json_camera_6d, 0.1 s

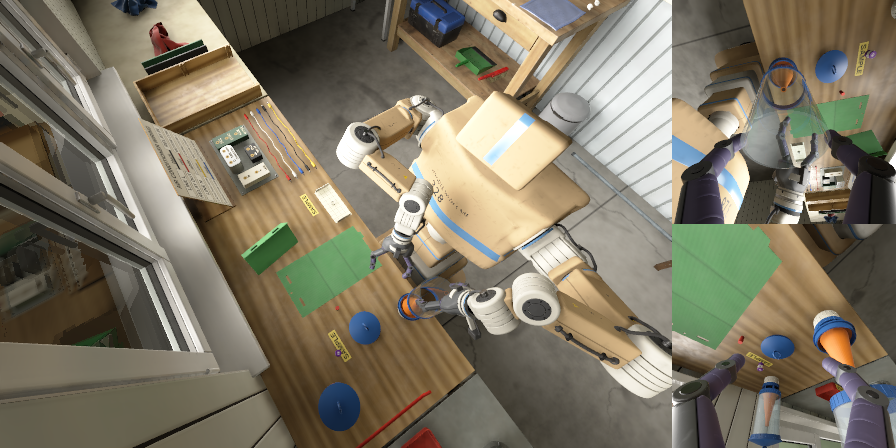R 170 149 1001, -13 74 66, 96 27 -11, 90, tips 0 -54 146, 0 53 146. L 269 186 823, -15 9 99, -92 36 -17, 86, tips 0 54 146, 0 -49 147. Base. Camera 1168, 1 -40 -92
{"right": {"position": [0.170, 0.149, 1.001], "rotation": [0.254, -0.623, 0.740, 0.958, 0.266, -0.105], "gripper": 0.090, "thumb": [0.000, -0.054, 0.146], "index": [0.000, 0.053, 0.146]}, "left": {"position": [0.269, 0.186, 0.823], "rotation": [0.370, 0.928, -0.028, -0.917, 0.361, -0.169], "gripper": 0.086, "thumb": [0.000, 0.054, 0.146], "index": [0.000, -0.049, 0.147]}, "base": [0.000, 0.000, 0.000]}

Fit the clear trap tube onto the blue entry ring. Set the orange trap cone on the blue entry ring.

{"right": {"position": [0.170, 0.150, 1.001], "rotation": [0.254, -0.623, 0.740, 0.958, 0.265, -0.105], "gripper": 0.090, "thumb": [0.000, -0.054, 0.146], "index": [0.000, 0.053, 0.146]}, "left": {"position": [0.267, 0.184, 0.831], "rotation": [0.371, 0.928, -0.027, -0.917, 0.361, -0.169], "gripper": 0.072, "thumb": [0.000, 0.035, 0.145], "index": [0.000, -0.022, 0.144]}, "base": [0.000, 0.000, 0.000]}
